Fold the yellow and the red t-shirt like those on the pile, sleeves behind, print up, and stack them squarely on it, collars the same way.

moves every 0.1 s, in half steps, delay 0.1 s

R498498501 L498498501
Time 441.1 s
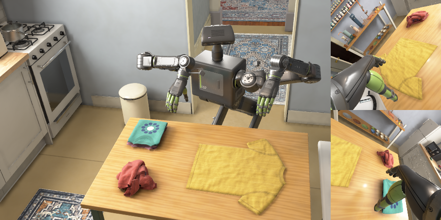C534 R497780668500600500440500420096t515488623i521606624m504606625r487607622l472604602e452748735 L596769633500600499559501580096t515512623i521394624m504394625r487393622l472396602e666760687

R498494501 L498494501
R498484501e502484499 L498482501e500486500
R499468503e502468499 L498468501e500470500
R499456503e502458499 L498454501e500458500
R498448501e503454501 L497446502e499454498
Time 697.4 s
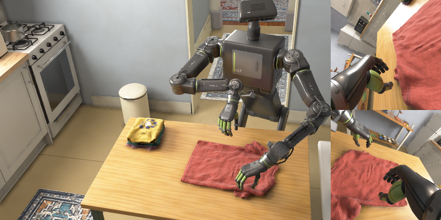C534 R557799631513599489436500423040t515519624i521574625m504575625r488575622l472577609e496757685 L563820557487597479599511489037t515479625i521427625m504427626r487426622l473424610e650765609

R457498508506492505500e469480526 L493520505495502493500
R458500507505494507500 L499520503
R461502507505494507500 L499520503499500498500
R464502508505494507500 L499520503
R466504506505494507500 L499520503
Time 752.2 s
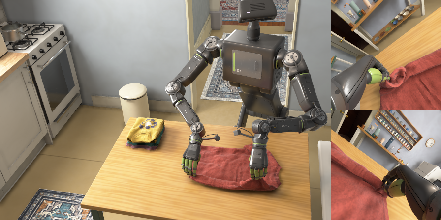C534 R507828591485586452475450417000t518547621i522559626m504554624r488551622l473554609e492778704 L571814567499600499525501597000t513456625i517445626m501449627r487453622l472451609e650779616

R500500507494500502500 L508506536486486505500
R501500509 L508512536486486505500
R501500509496500501500 L506514537485486506500
R500502507494500502500 L509516538485486506500
R503502508494500502500 L508516536485486506500
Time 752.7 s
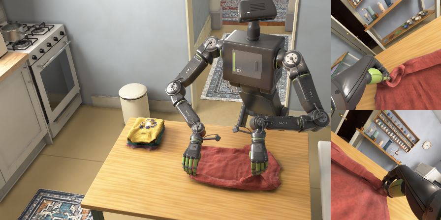C534 R507829593484584448476446420000t518547621i522559626m504554624r488551622l473554609e492781707 L573817576495598484511517598000t513456625i517445626m501449627r487453622l472451609e655784620

R503502508496500501500 L508520536486488507500
R503502508496500501500 L506522537486488507500
R502502506 L508526536486486507500
R502504506497500502500 L506526534487488506500
R500504507 L505522528489490505500e501516516
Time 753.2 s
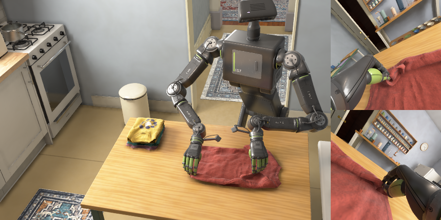C534 R507830594483582445476442422000t518547621i522559626m504554624r488551622l473554609e493784709 L575823585490595469498531595000t513456625i517445626m501449627r487453622l472451609e657792627

R502502506 L503516522492494506500
L502508511497496502500
L501502504
R501498502
hold
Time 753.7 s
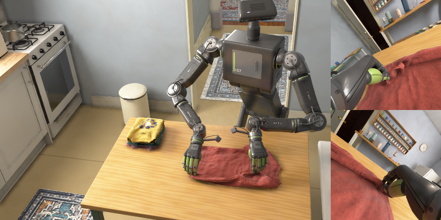C534 R507830595483581444476442422000t518547621i522559626m504554624r488551622l473554609e493785710 L576827588489593464493535593000t513456625i517445626m501449627r487453622l472451609e657795630

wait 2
R501498504 L502500511498500501500
R500498507e496496501 L505502518496500501500
R501498509e494496502 L505502521494500502500
R501496509e497498502 L505502521
R501498509497500499500 L505502521497500502500
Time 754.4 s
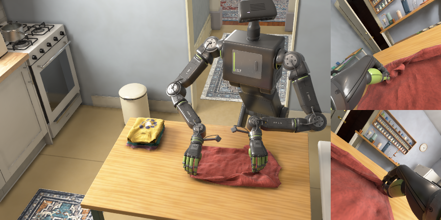C534 R508830596483581444477441422000t518547621i522559626m504554624r488551622l473554609e492784710 L576827591488592462492537592000t513456625i517445626m501449627r487453622l472451609e658796631

R500498507 L505502521
R500500507498500501500 L505502521497500499500
R500498507498500501500 L502502521
L501500512
L501498504
